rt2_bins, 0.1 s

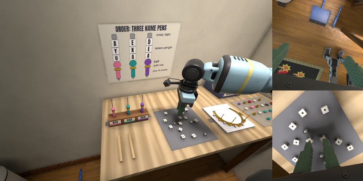R 506 -342 81, -1 0 -100, 88 -48 -1, 21. L 489 381 246, 0 0 -100, 0 -100 0, 110. Base. Head -18 36. Camera 222 -27 465, 77 -25 -59, -31 -95 0

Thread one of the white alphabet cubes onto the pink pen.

0 127 120 125 128 128 141 205 128 128 128 128 128 128 0 128 128 128 128 128
